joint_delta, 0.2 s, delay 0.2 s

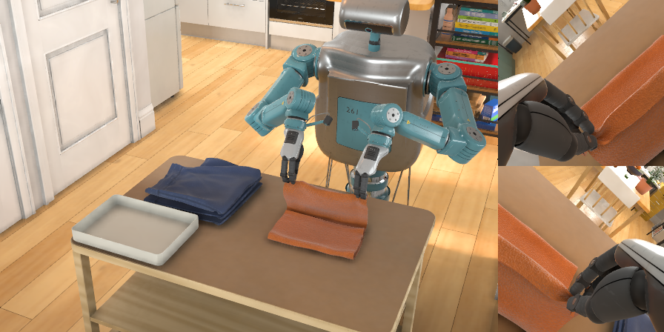R joints 76 12 -44 91 29 -101 46, 625 -80 928, -3 4 -100, 100 -1 -3, 0, tips 16 48 123, 21 64 124, 4 60 125. L joints 83 26 -54 94 43 -93 51, 627 125 928, -3 -5 -100, -100 1 3, 0, tips 16 -43 124, 21 -58 125, 4 -56 125. Torso joints 198. Base. Camera 2146 480 1829, -80 -37 -47, -42 91 0

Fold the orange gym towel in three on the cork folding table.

R523507482477524518508500t500508497i500496499m500498499 L509493503473507505486500t500486496i500506498m500504499 B500500500
